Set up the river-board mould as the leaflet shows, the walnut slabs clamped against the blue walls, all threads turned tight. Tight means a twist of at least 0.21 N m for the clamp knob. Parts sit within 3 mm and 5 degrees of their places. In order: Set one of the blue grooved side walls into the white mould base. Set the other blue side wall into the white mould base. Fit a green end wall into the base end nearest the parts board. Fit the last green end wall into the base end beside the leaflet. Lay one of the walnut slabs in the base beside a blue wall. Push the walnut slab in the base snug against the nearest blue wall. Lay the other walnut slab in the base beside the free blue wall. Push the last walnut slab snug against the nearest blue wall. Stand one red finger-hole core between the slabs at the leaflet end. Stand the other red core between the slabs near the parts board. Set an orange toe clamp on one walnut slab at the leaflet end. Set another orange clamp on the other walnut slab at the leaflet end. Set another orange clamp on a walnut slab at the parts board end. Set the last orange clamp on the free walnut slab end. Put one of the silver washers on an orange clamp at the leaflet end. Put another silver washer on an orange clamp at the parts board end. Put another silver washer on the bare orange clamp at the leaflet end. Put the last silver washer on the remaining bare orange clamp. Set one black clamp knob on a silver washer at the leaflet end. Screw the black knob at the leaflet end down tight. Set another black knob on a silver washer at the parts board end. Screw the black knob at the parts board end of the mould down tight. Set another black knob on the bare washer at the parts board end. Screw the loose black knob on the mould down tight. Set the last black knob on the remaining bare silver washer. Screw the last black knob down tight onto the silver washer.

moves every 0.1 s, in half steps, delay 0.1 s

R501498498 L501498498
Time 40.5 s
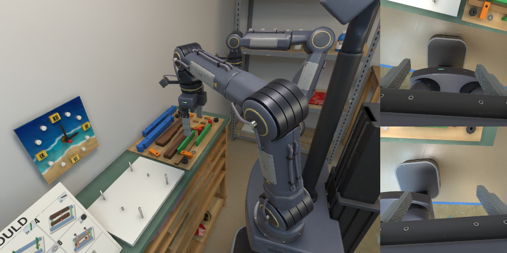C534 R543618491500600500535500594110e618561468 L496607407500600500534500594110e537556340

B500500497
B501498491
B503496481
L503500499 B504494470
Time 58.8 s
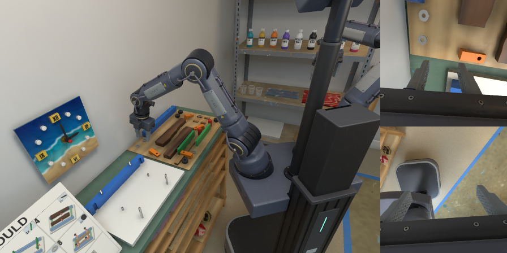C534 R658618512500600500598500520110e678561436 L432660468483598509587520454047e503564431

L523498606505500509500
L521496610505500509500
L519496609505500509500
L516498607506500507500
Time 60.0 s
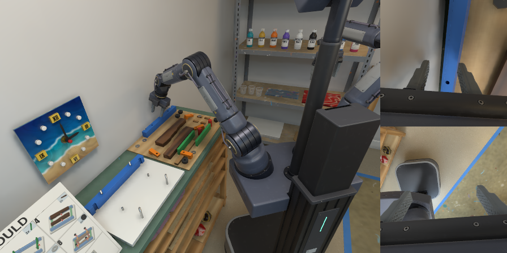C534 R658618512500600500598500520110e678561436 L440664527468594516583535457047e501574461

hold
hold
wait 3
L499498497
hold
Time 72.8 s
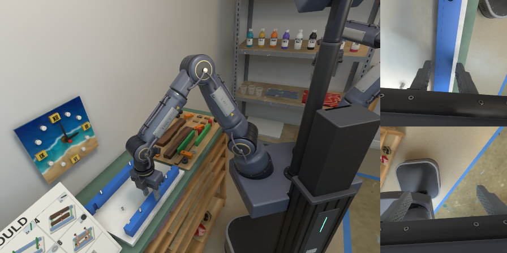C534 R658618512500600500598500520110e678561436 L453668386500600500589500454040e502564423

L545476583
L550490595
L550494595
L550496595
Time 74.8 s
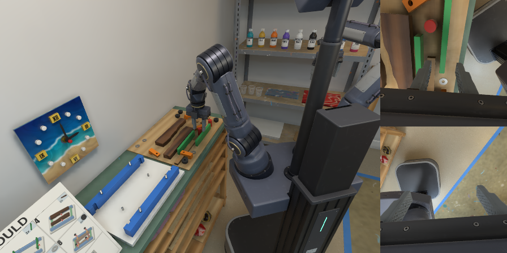C534 R658618512500600500598500520110e678561436 L501663481500600499589500453040e515558418

L507522512
L502512501
hold
hold
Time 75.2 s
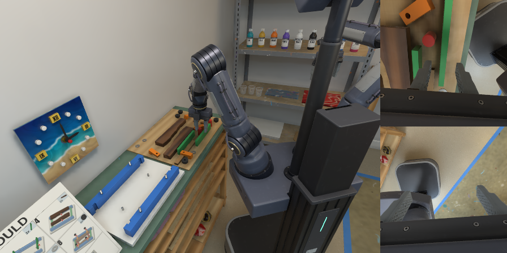C534 R658618512500600500598500520110e678561436 L503667484500600500589500454040e511559424

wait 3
L499500497
hold
L499500497
hold
hold
L501508498500500500481
L501518498
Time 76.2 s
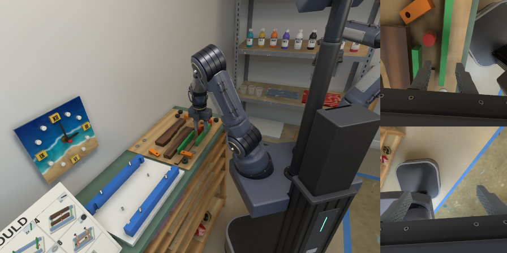C534 R658618512500600500598500520110e678561436 L503667484500600500589500454040e511559424

L501532498
L500538500
L500536500
L501528498
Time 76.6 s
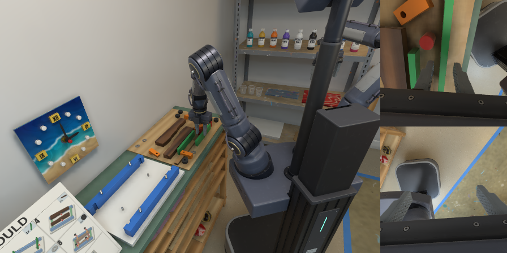C534 R658618512500600500598500520110e678561436 L503673484500600500589499454025e508561428

L501520498
L499512497
hold
hold
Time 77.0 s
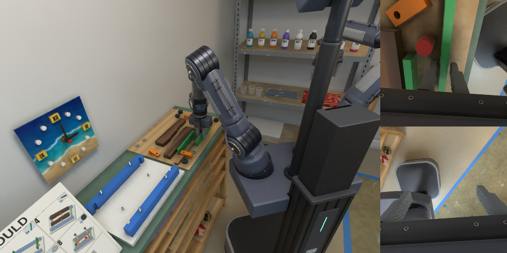C534 R658618512500600500598500520110e678561436 L503678484500600500589499454021e506562431

hold
L500500500502500501478
hold
L501498498
hold
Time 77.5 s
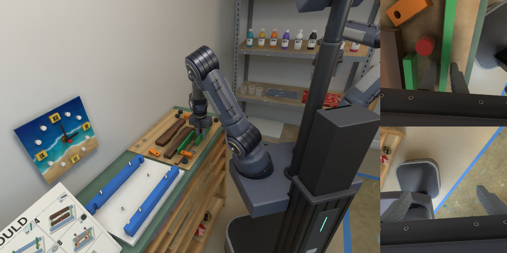C534 R658618512500600500598500520110e678561436 L503679484500600500589500454021e506562431

hold
hold
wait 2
L501486498
L501470498
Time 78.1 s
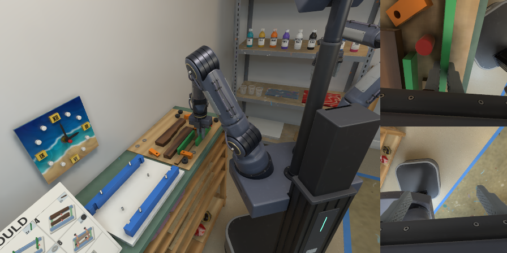C534 R658618512500600500598500520110e678561436 L503678483500600500589500454011e506562431

L496442494500496500500
L490424489500490500500
L478430472499480502500
L469452459497470501500
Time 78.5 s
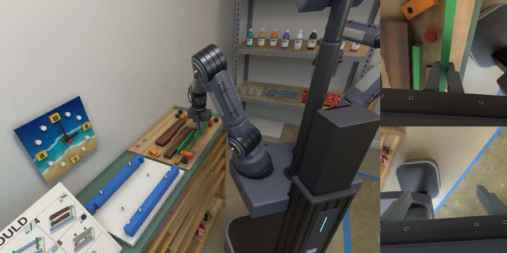C534 R658618512500600500598500520110e678561436 L501666482500600500591500458011e512559423

L460472450497464501500
L457482451497462501500
L459488452496462503500
L459490452496462503500
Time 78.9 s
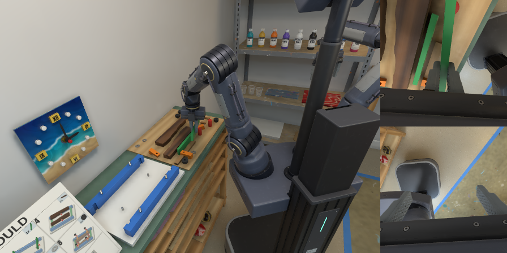C534 R658618512500600500598500520110e678561436 L493660472499600498598501482011e518557414

L460490450496462503500
L460488450498462504500
L459488452498462504500
L459490452496462503500
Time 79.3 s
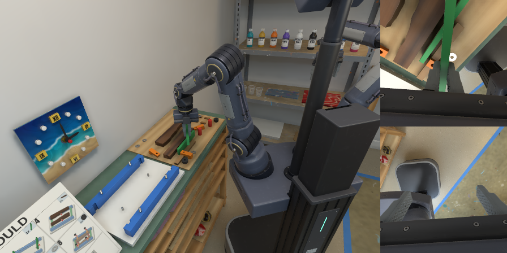C534 R658618512500600500598500520110e678561436 L485658462498600496599503510011e522557411

L459490452496462503500
L461490453497462505500
L461488451497462505500
L460488450497462505500
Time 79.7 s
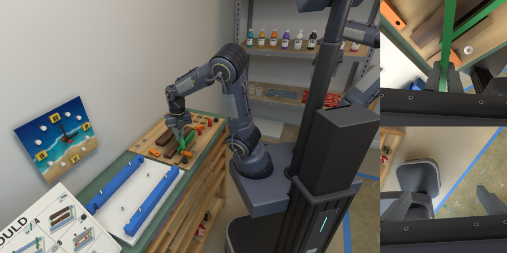C534 R658618512500600500598500520110e678561436 L476656452497600494593505537011e525556410

L459488452498464504500
L459490452497464505500
L460490450499462506500
L461490453499462506500
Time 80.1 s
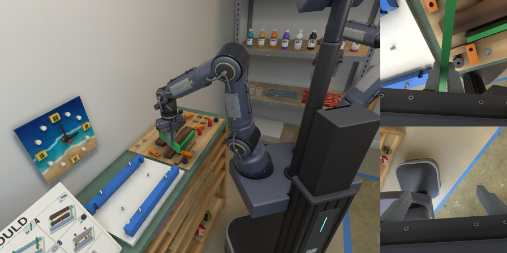C534 R658618512500600500598500520110e678561436 L468654442496600491579509560011e526556410

L459488452499462506500
L461490453497464505500
L459498452499464506500
L462512453499464506500
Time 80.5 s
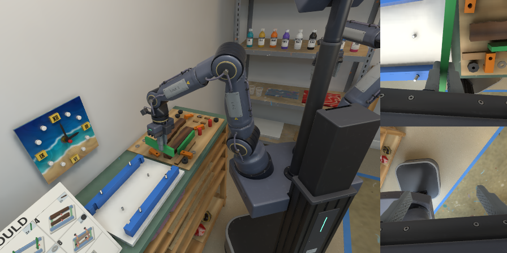C534 R658618512500600500598500520110e678561436 L459652432494599489560512579011e526556412

L472536465500474504500
L485554480499486502500
L495550491499494502500
L499532497
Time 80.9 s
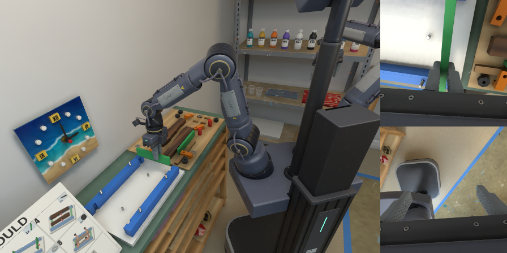C534 R658618512500600500598500520110e678561436 L454661426494599488546514588011e520557416

L500512500
hold
hold
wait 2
L501500498
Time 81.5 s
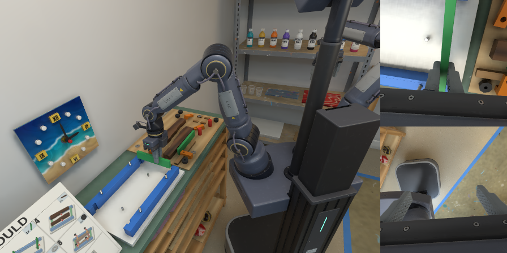C534 R658618512500600500598500520110e678561436 L454664426493599488545514588011e517557417

L501504498
L503508499
L503510499
L501510498
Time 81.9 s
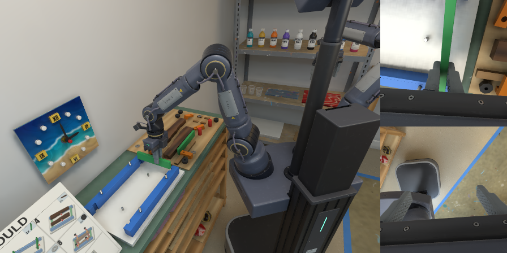C534 R658618512500600500598500520110e678561436 L454665426493599488545514588011e517557417

hold
L502504501
L503502504
L505502504503500499500
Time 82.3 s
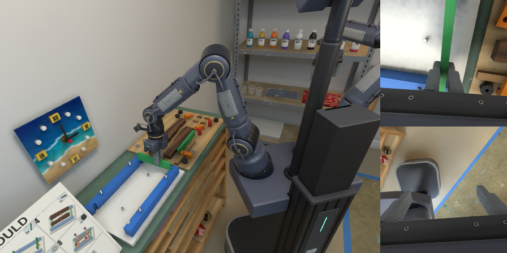C534 R658618512500600500598500520110e678561436 L454666426493599488545514588011e516558418

L502502501
L501504498506500496500
L499506497512500494500
L499508497515500492500
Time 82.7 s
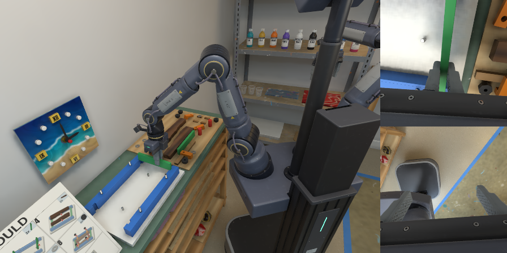C534 R658618512500600500598500520110e678561436 L455667426495599491546510588011e516558418

L499506497515500492500
L499508497512500494500
L499510497
L501510498
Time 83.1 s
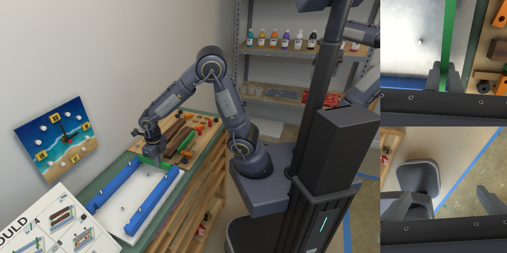C534 R658618512500600500598500520110e678561436 L454669426500600500546500589011e513559419

L503510499
L501510498
L500510500
L500510500
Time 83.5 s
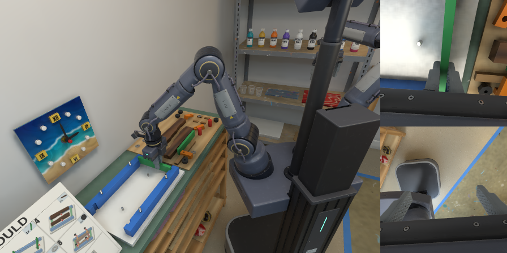C534 R658618512500600500598500520110e678561436 L454671426500600500546500589011e511559420

L503512499
L501512498
L501510498
L500508500
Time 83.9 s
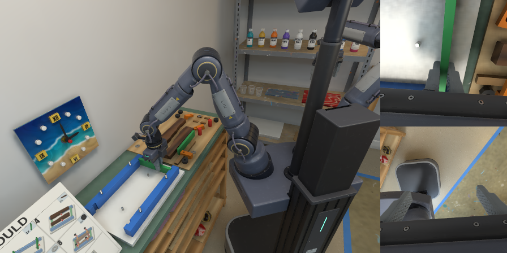C534 R658618512500600500598500520110e678561436 L454674426500600500546500589011e510560421

L500506500
hold
hold
L500498500
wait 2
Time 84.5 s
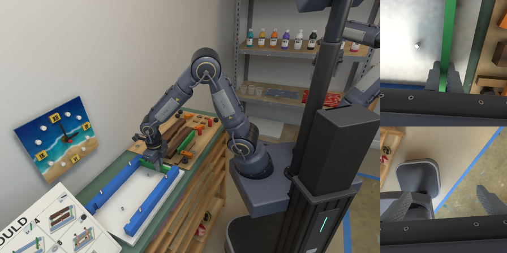C534 R658618512500600500598500520110e678561436 L454675426500600500546500589011e509560421

hold
hold
L501500498500500500511
hold
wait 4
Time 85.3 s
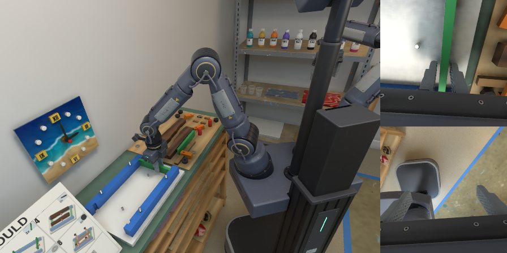C534 R658618512500600500598500520110e678561436 L454675426500600500546500589022e509560421

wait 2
L502488501
L502472501
L506448505500508500500
L511434514500516500500
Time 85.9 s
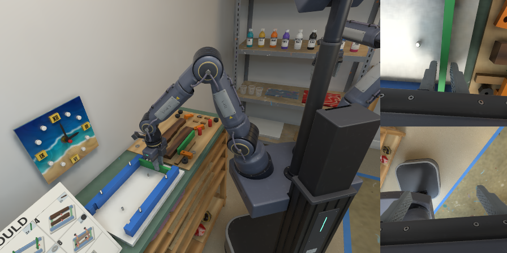C534 R658618512500600500598500520110e678561436 L454671426500600500546500589022e510560420

L517448526500528500500
L522472533500534500500
L523492535501538498500
L523498535501538498500
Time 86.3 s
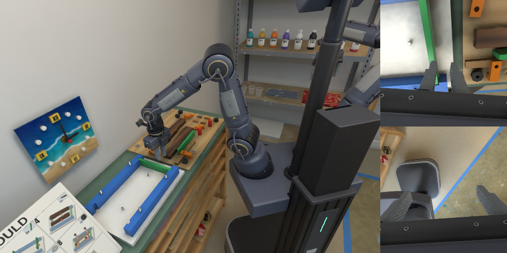C534 R658618512500600500598500520110e678561436 L458662432500600500563500577022e518557416

L522498537500540500500
L524496538500540500500
L524496538500538500500
L523498535500538500500
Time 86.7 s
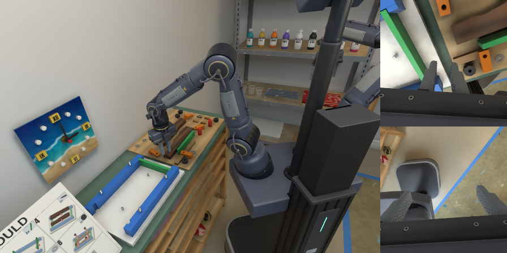C534 R658618512500600500598500520110e678561436 L462662439500600500583500556022e520557415

L523498535500540500500
L523498535502538501500
L524498538502538501500
L524498538500538500500
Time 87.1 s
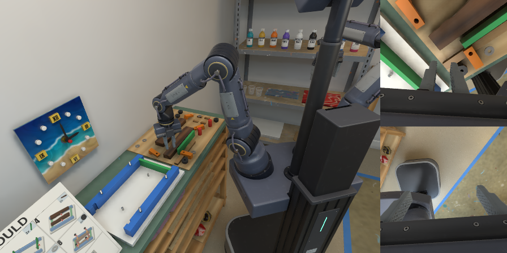C534 R658618512500600500598500520110e678561436 L467662447500600500595500532022e521557414

L524498538500540500500
L524498538500540500500
L523496535500538500500
L523496535501538498500
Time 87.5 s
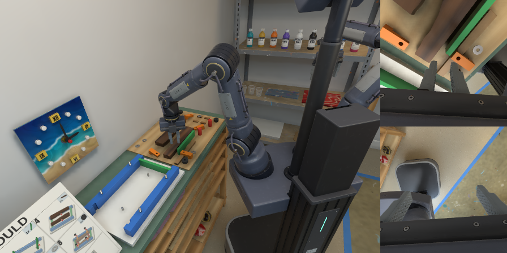C534 R658618512500600500598500520110e678561436 L472661455500600500600500503022e520557414

L523498535501538498500
L522498537500538500500
L522498537500538500500
L521500534500538500500
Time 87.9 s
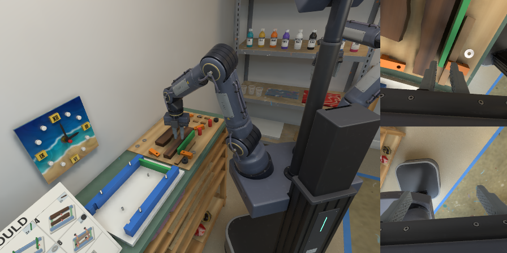C534 R658618512500600500598500520110e678561436 L476661463500600500597500476022e519557415

L519514529500532500500
L517528524502526501500
L509530513502516501500
L505526504
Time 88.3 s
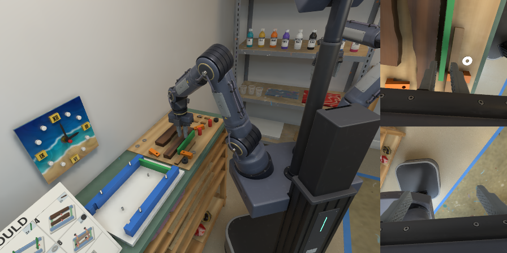C534 R658618512500600500598500520110e678561436 L480665469500600500590500456022e516558418

hold
L501504498
hold
hold
L501512498
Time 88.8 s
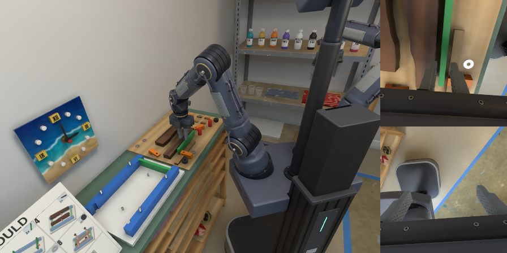C534 R658618512500600500598500520110e678561436 L480667469500600500589500454022e514558419

L501524498
L500532500
L500534500
L501526498
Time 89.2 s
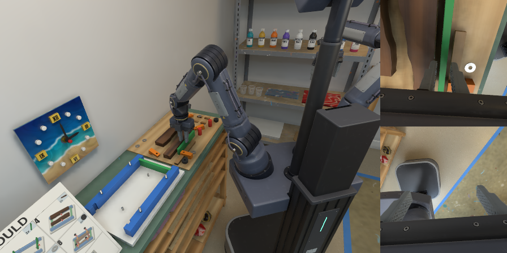C534 R658618512500600500598500520110e678561436 L480672469500600500589500454022e512559422

L499516497
L501506498500500500500
L501502498
hold
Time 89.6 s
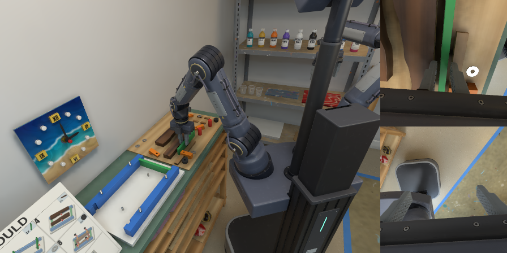C534 R658618512500600500598500520110e678561436 L480676469500600500589500454022e509560424

hold
L501498498500500500478
hold
hold
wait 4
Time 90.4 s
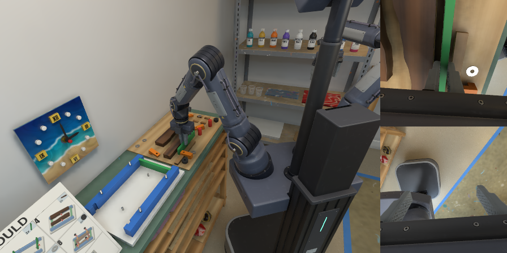C534 R658618512500600500598500520110e678561436 L480676469500600500589500454011e509560424

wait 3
L501486498
L498470495500498500500
L491444482500492500500
L481430465500484500500
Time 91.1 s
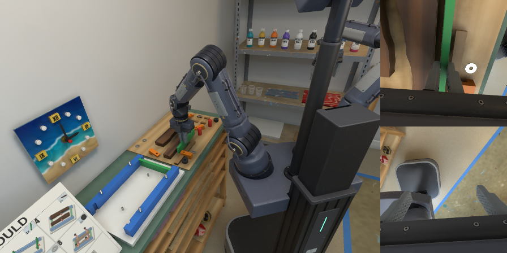C534 R658618512500600500598500520110e678561436 L480672469500600500589500455011e511559422

L467442440499474502500
L454466419497466501500
L450480410496462503500
L449484407496460503500
